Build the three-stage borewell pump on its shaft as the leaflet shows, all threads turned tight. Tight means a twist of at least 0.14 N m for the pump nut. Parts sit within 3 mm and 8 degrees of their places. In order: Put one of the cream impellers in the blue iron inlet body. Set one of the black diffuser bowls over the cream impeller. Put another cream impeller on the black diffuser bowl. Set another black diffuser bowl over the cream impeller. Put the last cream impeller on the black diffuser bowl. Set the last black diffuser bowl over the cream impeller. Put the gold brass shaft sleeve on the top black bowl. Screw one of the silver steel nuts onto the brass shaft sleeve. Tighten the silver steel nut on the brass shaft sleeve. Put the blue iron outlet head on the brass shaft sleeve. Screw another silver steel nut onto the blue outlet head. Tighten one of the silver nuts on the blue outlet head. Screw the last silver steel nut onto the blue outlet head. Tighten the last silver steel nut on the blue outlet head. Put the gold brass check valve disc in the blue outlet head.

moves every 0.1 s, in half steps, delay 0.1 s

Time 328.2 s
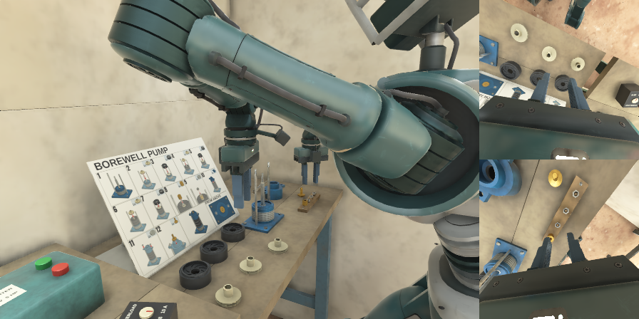C513 R563584502500600500598500522031e636523510 L500564397500600500467500405036e482487328

L471590445500490500500e493544456
L470592447500490500500e494556460
L472592451500490502500e493570458
L478586461500490502500e494576462
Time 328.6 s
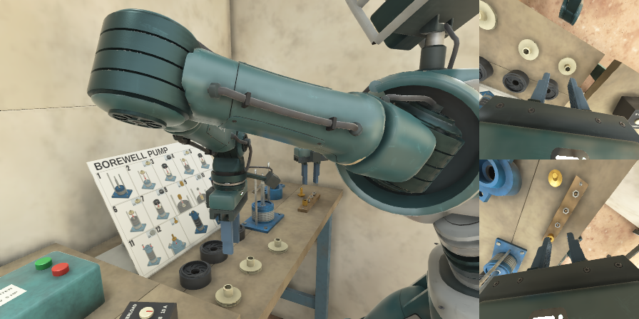C513 R563584502500600500598500521031e636523510 L493586384500600500475500403036e479502316

L483570472500492500500e497558475
L493542486e499530487
L497514495e500510500
hold
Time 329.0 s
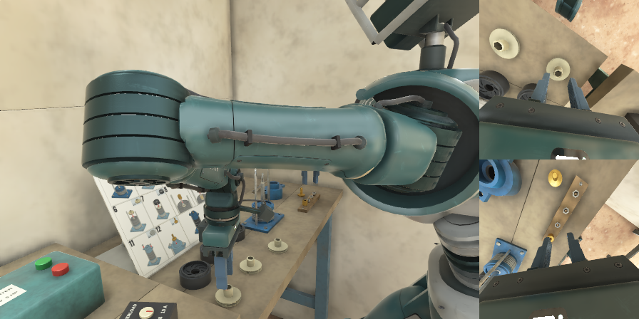C513 R563584502500600500598500521031e636523510 L491596381501600500479500402036e479510313

hold
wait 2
L505510503
L509520504500502502500
L507526504
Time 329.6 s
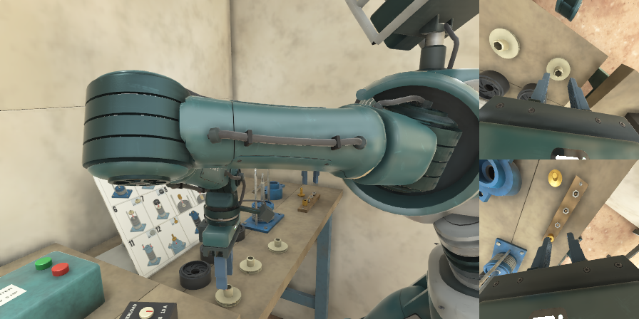C513 R563584502500600500598500522031e636523510 L492596381500600500479500402036e478510313

L504524501
L500516500
hold
L500502500
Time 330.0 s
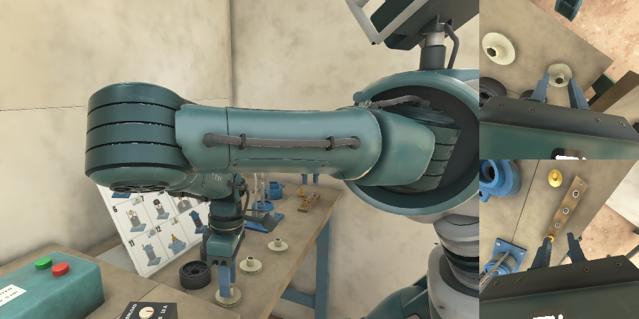C513 R563584502500600500598500522031e636523510 L493601381500600500478500403036e477512315

L500500500500500500464
hold
hold
hold
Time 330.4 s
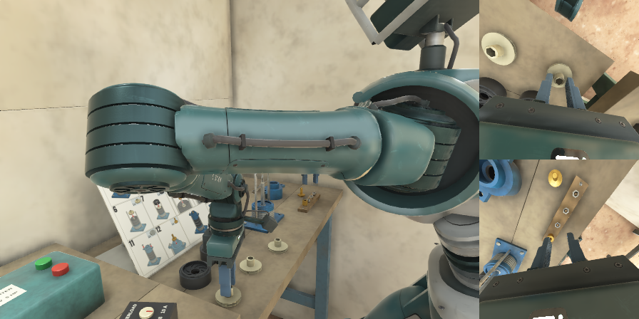C513 R563584502500600500598500522031e636523510 L493601381500600500478500403021e477513315

hold
hold
L500496502
L503472507500498500500
L505446517500494500500
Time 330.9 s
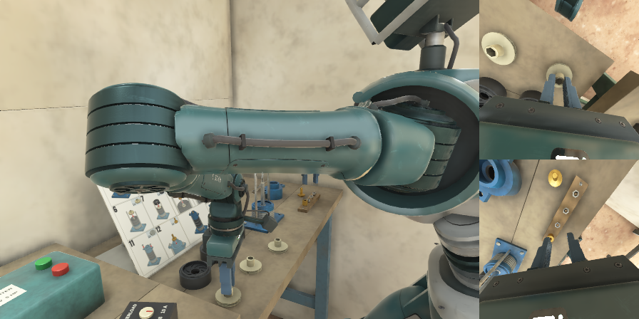C513 R563584502500600500598500522031e636523510 L493600381500600500478500402016e478512315

L512426539500490500500
L518420561500486498500
L519420574500484498500e493452570
L520424580500484500500
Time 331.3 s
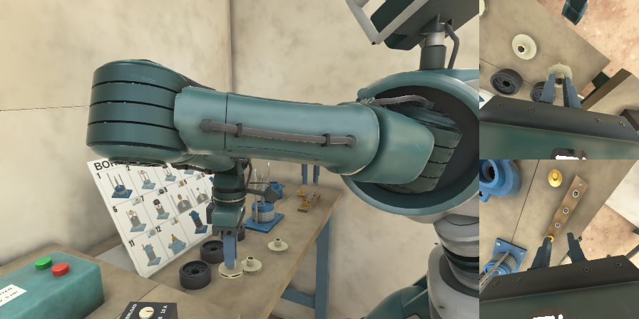C513 R563584502500600500598500521031e636523510 L495585391500600500486500401016e477504324

L521428582500484500500
L523432585502484498500
L523434587502482498500
L524434587500482500500
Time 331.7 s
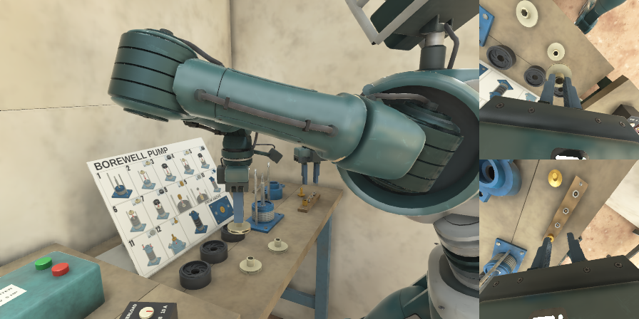C513 R563584502500600500598500521031e636523510 L500570408500600500498500400017e477495341

L524436589500484500500e521462584
L524440591502484500500e527464583
L523444593502484500500e530472582
L523446595500484500500e533478585
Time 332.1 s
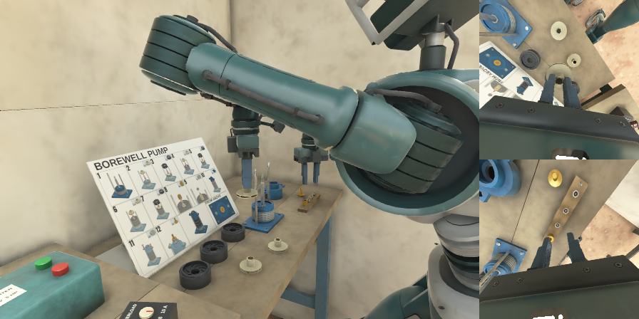C513 R563584502500600500598500521031e636523510 L505557427499600500511500401017e483488359

L524450597500484500500e539482586
L524454597502484500500e545488585
L526464600502484500500e551496587
L525476602502484500500e556504592
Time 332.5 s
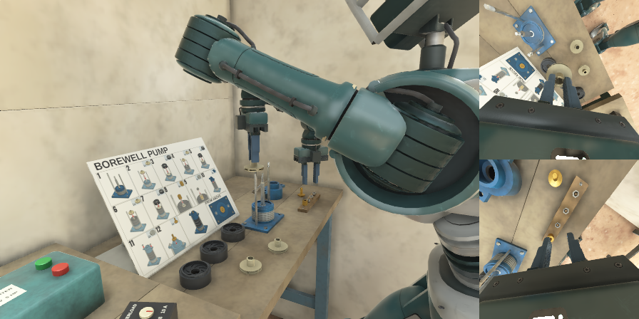C513 R563584502500600500598500521031e636523510 L510548445500600499521500402017e490486373

R500500500 L525500602502484500500e558520592
L523526595502484500500e557534586
L515556566502484500500e538538561
L506568538502486500500
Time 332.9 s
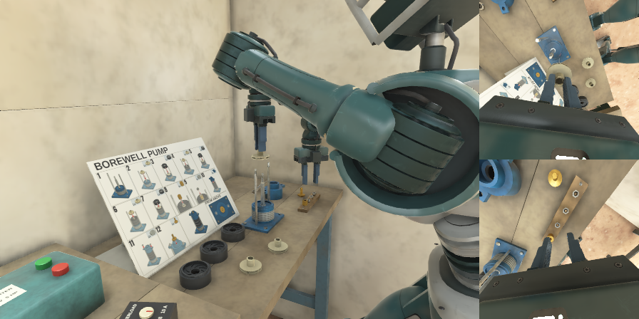C513 R563585502500600500598500522031e636523510 L516547465500600500532500405017e503490391

L501550515
L499520504
L498502500500500500500
hold
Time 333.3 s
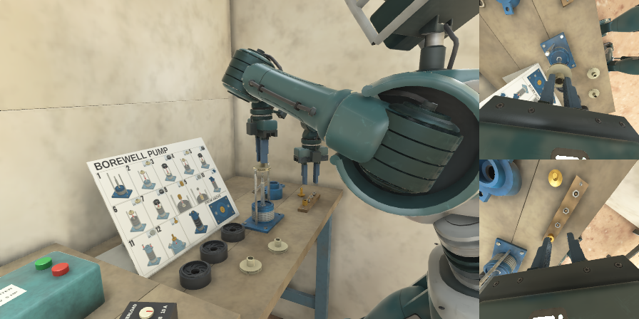C513 R563584502500600500598500522031e636523510 L517556470500600500538500407017e505495396

hold
L502510500500508500500
L502520502500516500500
L502530502500514500500
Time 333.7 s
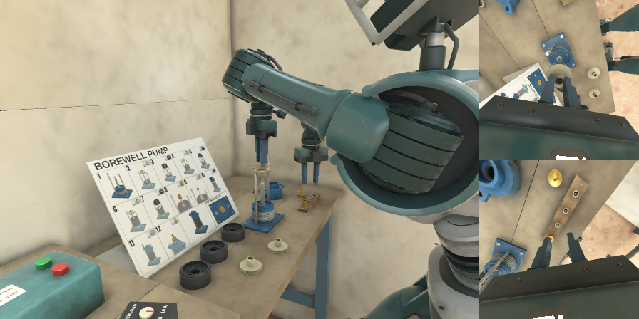C513 R563584502500600500598500521031e636523510 L517557470500600500536500407017e505495396

L502536502500508500500
L500540500
L500540500500502500500
L500534500
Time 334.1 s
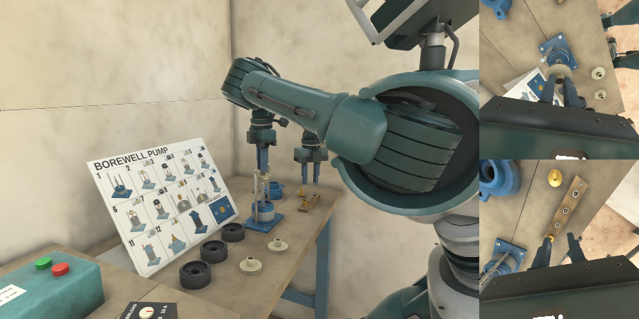C513 R563584502500600500598500521031e636523510 L517565471500600500529500404017e504500397

L500524500
L500512500
L500504500
hold
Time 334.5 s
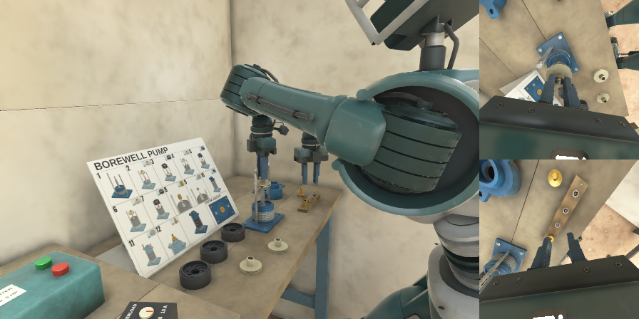C513 R563584502500600500598500521031e636523510 L517569471500600500529500404017e503502398

hold
L500524500
L498550500
L498568500
L498568500
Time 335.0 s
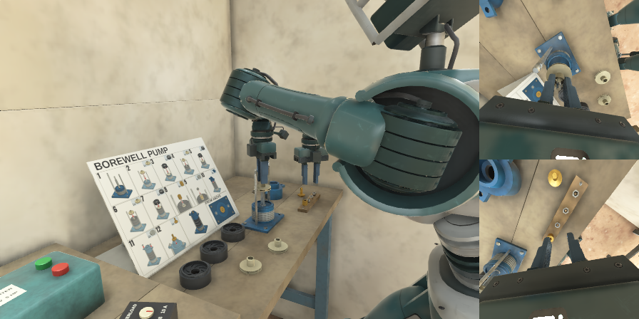C513 R563584502500600500598500521031e636523510 L517576471500600500529500404017e503506399

L498556500
L498538500
L498518500
hold
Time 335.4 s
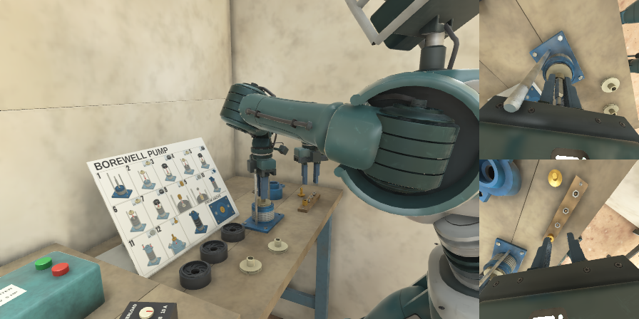C513 R563584502500600500598500522031e636523510 L517586471500600500529500404017e503511399

hold
L498504500500500500512
hold
hold
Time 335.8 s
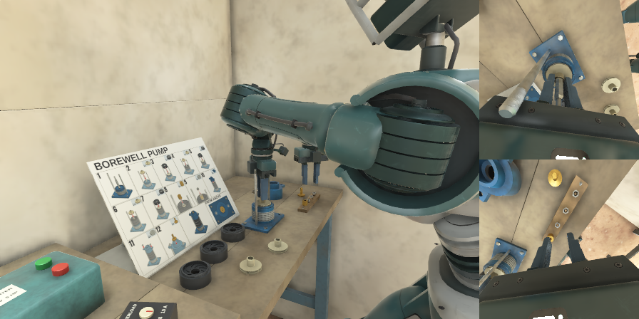C513 R563584502500600500598500522031e636523510 L517586471500600500529500404023e503511399

hold
L500496500
L500466500
L502432500
L502404500
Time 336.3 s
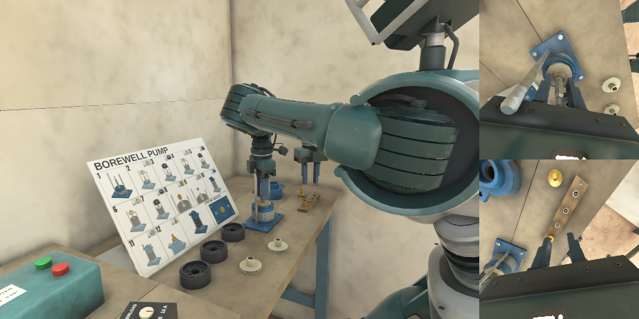C513 R563584502500600500598500522031e636523510 L517582471500600500529500404029e503507399

L499394496
L491398484
L481414465498500500540e485444464
L464452437498500500540
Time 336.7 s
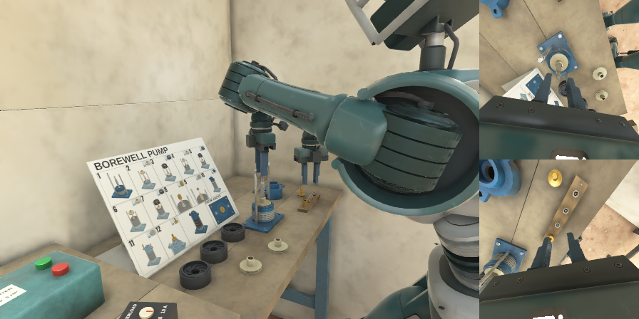C513 R563584502500600500598500521031e636523510 L516561469500600500529500404031e501496394

L451488414500500500540
L445516404500498500540
L445526404500498500535
L446534407
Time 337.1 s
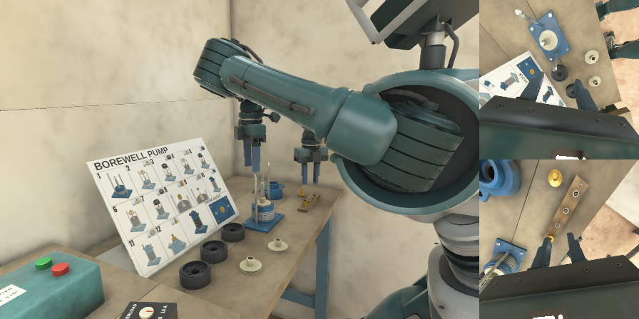C513 R563584502500600500598500522031e636523510 L507558454500600500530501404062e491492380

L446538407
L446542409e466508417
L446542409498498500500
L447544411
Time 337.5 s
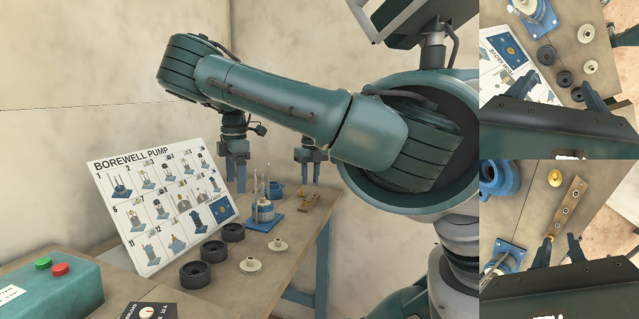C513 R563585502500600500598500522031e636523510 L494567432500600501530501405088e480494357

L449550412
L449554412
L451554414
L452560416e495524429
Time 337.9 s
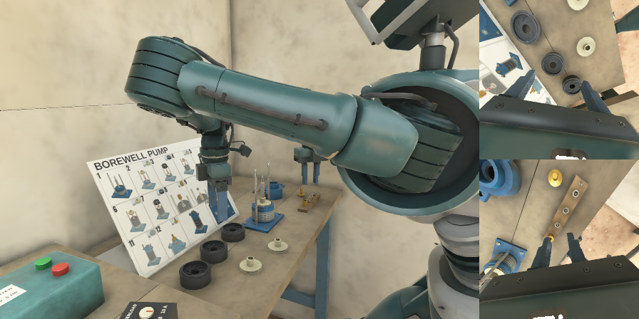C513 R563584502500600500598500522031e636523510 L483577414500600500530500405088e476500340

L455564423
L462564437500498502500
L473558455
L487536477
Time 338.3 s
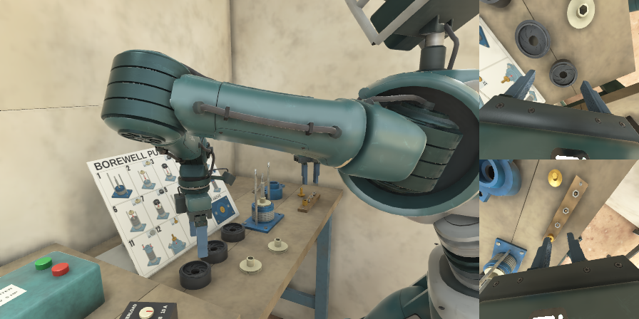C513 R563584502500600500598500521031e636523510 L474591399500600500531500405088e475506329

L495514493
hold
hold
L502514500
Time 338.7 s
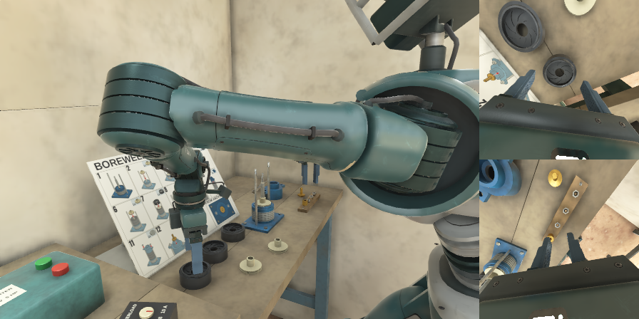C513 R563584502500600500598500521031e636523510 L473594397500600500531500405088e475507329

L504528501
L504536501
L502530500
L500518500
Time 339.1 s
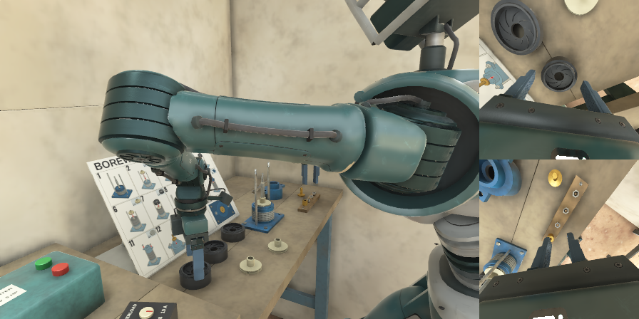C513 R563584502500600500598500522031e636523510 L474599397500600500531500405088e474510330

L500508500
hold
hold
L500500500498500500460
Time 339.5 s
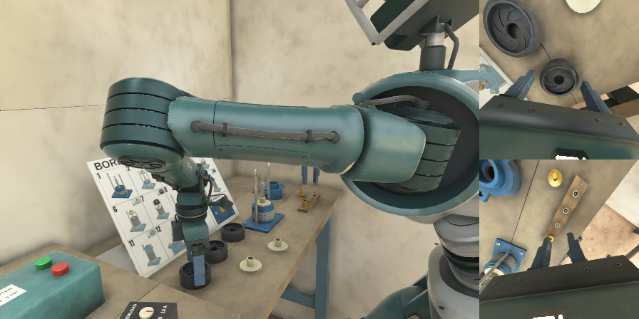C513 R563584502500600500598500522031e636523510 L474601397500600500531500405088e474511331

L500500500498500500460
L500500500500500500460
hold
hold
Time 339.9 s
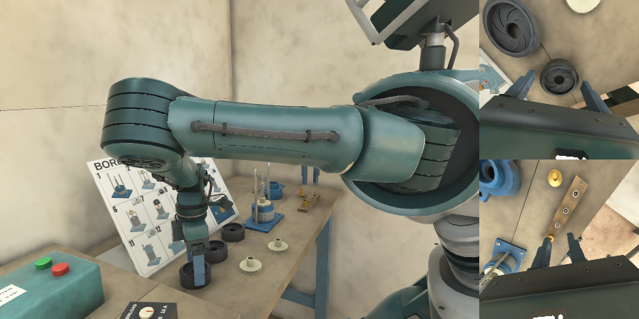C513 R563584502500600500598500522031e636523510 L474601397500600500531500405088e474511331

hold
L500500500500500500460
L500500500500500500460
L500500500500500500490
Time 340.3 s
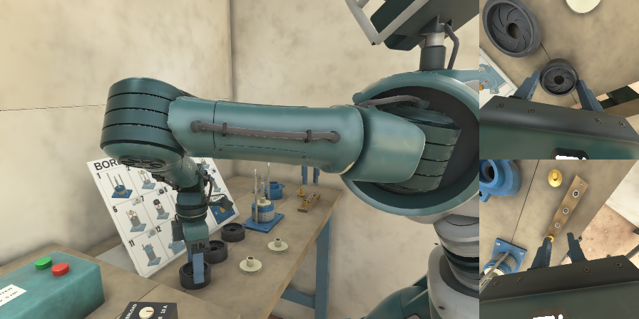C513 R563584502500600500598500522031e636523510 L474601397500600500531500405070e474511331

L500500500500500500490
L500496500500500500490
L502472502
L506444511
L518424530500498500500e505460513
L530416551e505454534
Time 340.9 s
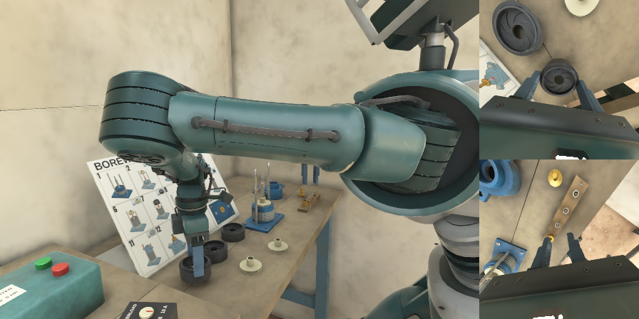C513 R563584502500600500598500522031e636523510 L474595398500600500531500405070e475508330

L537418565500498498500e506458550
L542426572500498498500e508462561
L543432577500498500500
L545434579500498500500
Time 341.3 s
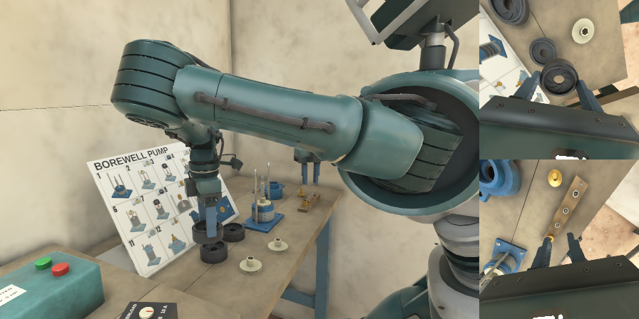C513 R563584502500600500598500521031e636523510 L483577412500600500533500406070e477497343

L547438579
L548442582500498500500
L548444584
L548446584502498500500
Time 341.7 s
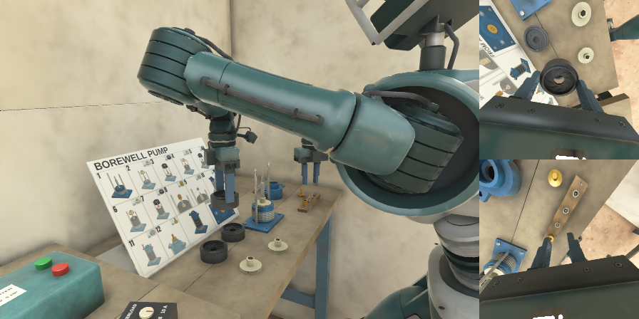C513 R563584502500600500598500522031e636523510 L492564429500600499534499406070e481492359

L549448586502498498500e536478579
L551452587500498498500e544480583
L551456588500498500500
L551462588
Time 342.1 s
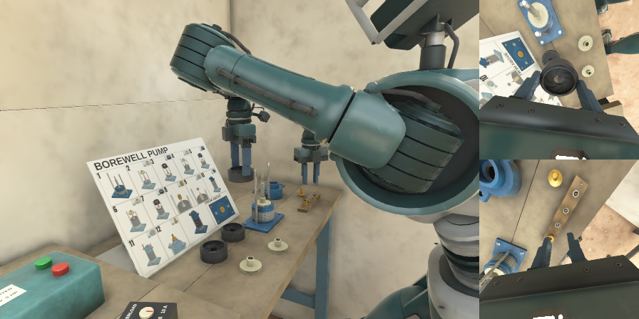C513 R563584502500600500598500522031e636523510 L502555445500600499536499407070e488489372

L552468591502498500500
L550480590
L541506574500498500500
L532526554
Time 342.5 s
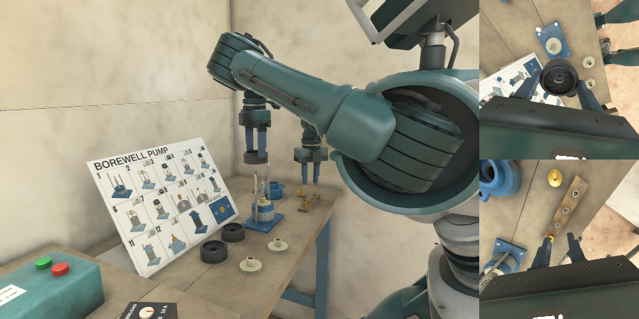C513 R563584502500600500598500521031e636523510 L513548464500600499537499407070e500490390

L515524528502498500500
L504510511
hold
hold
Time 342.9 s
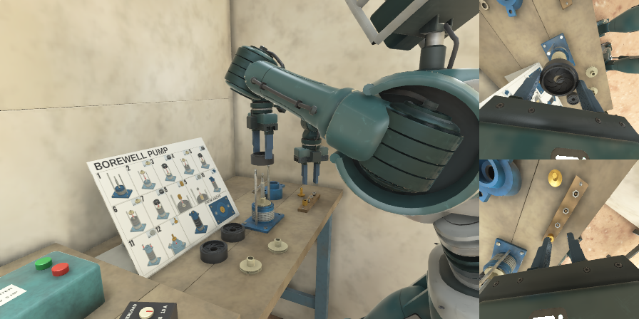C513 R563584502500600500598500522031e636523510 L517552471500600500538500407070e506494397

L498522500
L498544498498500500500
L500568500495500497500
L500582502491500496500
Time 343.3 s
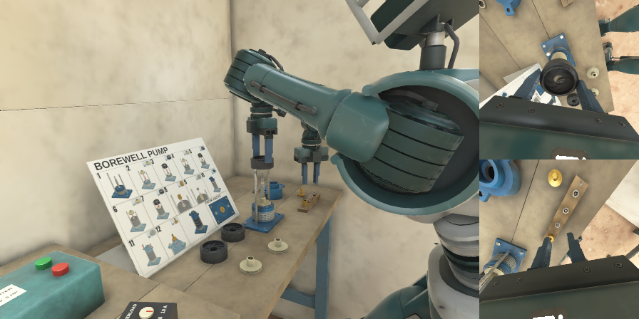C513 R563584502500600500598500521031e636523510 L517556471500600499538499407070e505496397

L500592502489500496500
L498590502491500496500
L500576502493500496500
L500560500493500496500
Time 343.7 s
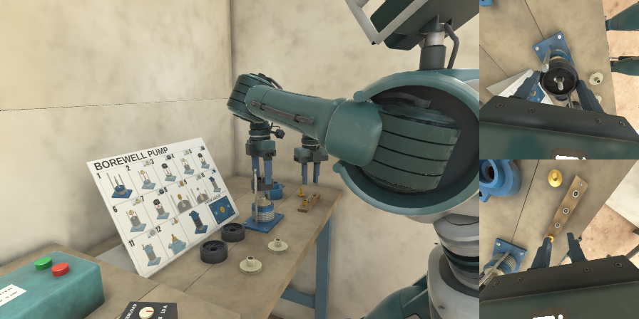C513 R563584502500600500598500521031e636523510 L517576471504600491538491408070e507510403

L500534500
L498512500
hold
hold
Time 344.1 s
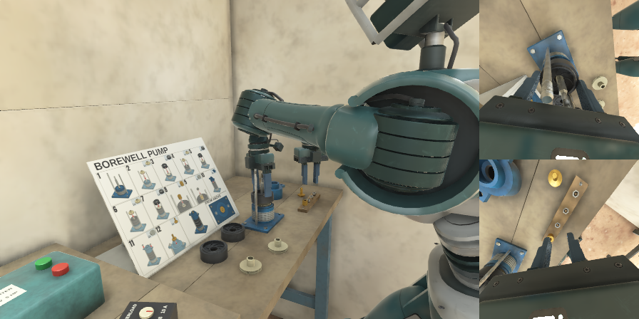C513 R563584502500600500598500521031e636523510 L517583471505599489537488408070e508513404

L502504502
L502508500
L503508497
L503502495
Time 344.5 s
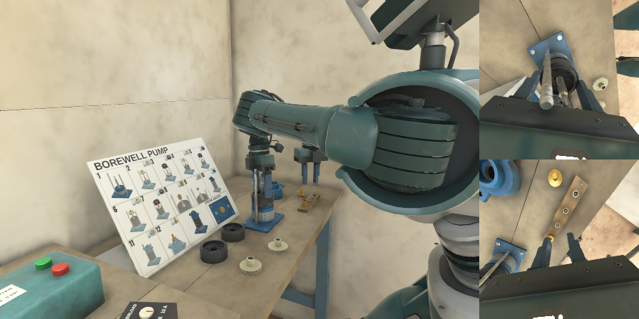C513 R563584502500600500598500521031e636523510 L517584471505599489537488408070e508514404

L501502496505498503500e491484494
L500502498509500506500
L498504500513500507500
L500504502513500505500
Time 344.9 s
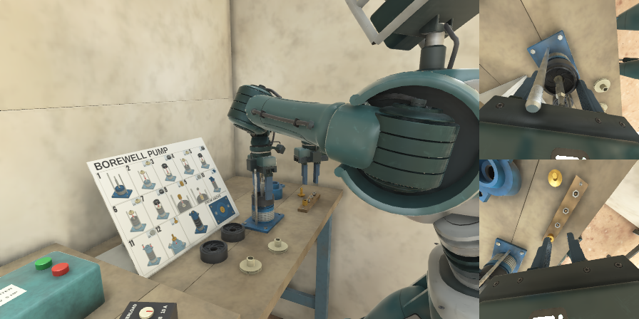C513 R563584502500600500598500522031e636523510 L517584471502600493538493408070e506511402

L500508502509500504500
L500510502506500501500
L500506500
hold
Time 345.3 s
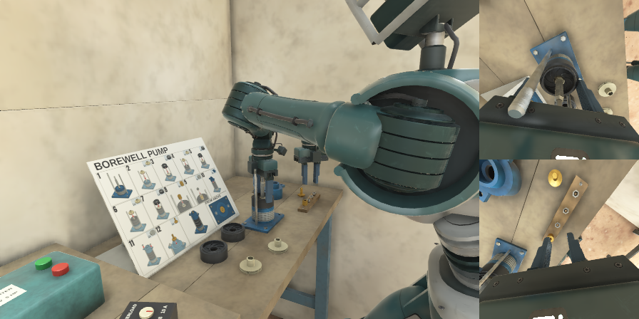C513 R563584502500600500598500522031e636523510 L517586471500600500538500408070e504510400

hold
L500500500500500500512
hold
hold
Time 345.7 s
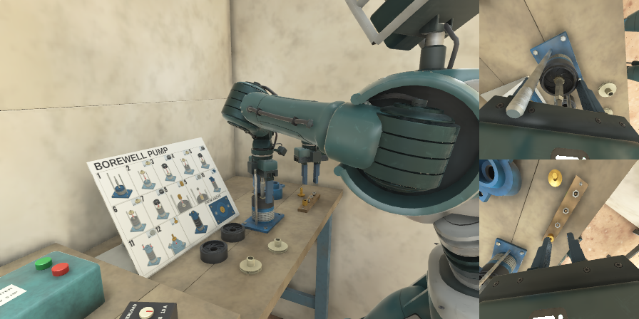C513 R563584502500600500598500521031e636523510 L517586471500600500538500408076e504510400

hold
L500496500
L500468500
L500434500
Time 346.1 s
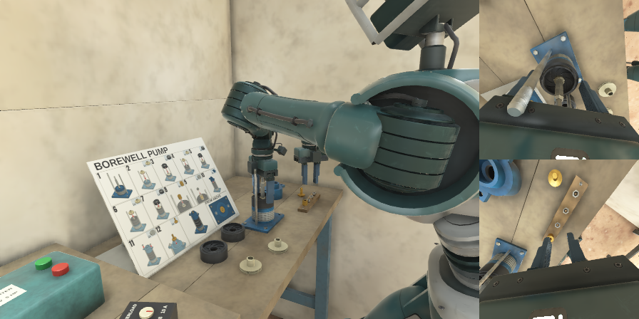C513 R563584502500600500598500521031e636523510 L517585471500600500538500408082e504509400

L500406500
L502394498
L500390490500498500500
L497400477500496500460
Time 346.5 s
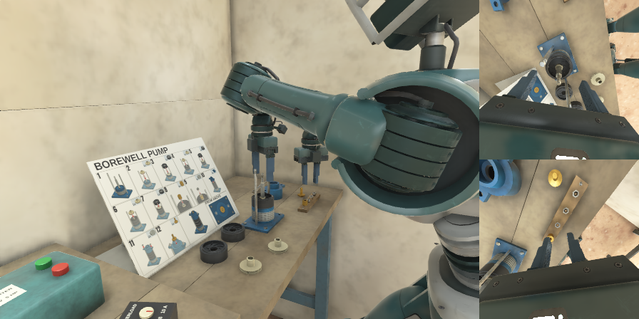C513 R563584502500600500598500521031e636523510 L517563470500600500539500408082e504497396

L489434445500494500460
L483474415498492500460e453454423
L481512398498490500500
L481536398500490500500
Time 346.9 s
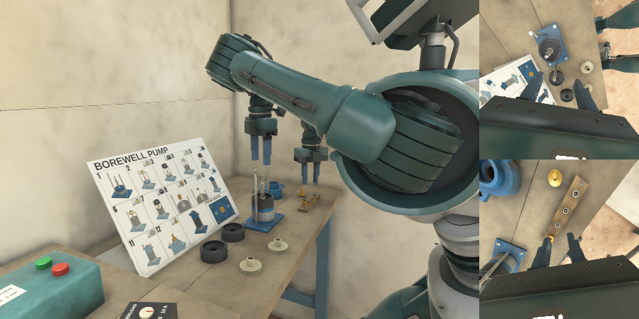C513 R563584502500600500598500522031e636523510 L514555455499600500544500410049e495488383

L482550400500492500500
L482556402498492500500
L483562406498492500500
L482566410498490500500
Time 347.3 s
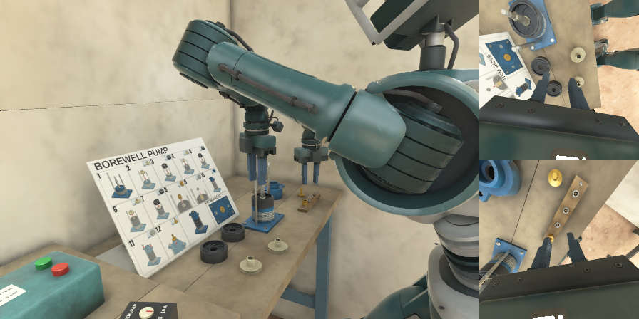C513 R563584502500600500598500522031e636523510 L510564437499600500548501412036e487488370

L482570412498490500500e474514439
L483572415500492500500e478516442
L484576419500492500500e479522446
L485578425500492500500
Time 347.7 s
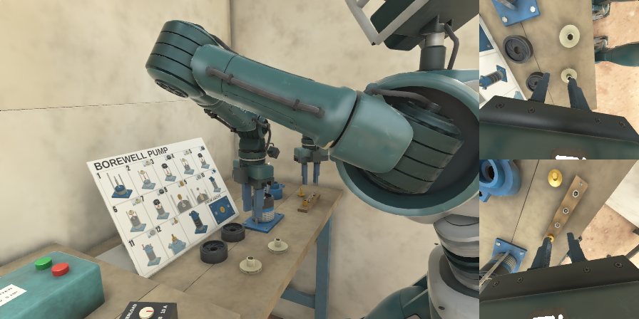C513 R563584502500600500598500521031e636523510 L507579418499600500554501416036e481491357

L488576442498492500500
L492566460498494500500
L496540481500496500500
L499514494
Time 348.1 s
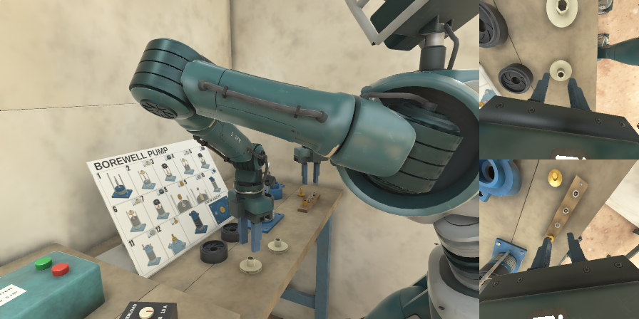C513 R563584502500600500598500521031e636523510 L505594407500600500558500419036e477499350

hold
hold
L500516500
L502534498498502500500
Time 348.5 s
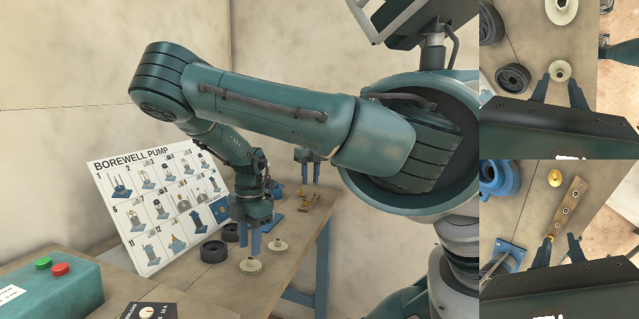C513 R563584502500600500598500522031e636523510 L505596407500600500559500419036e477500350

L502540498
L502534500
L500522500
L500510498
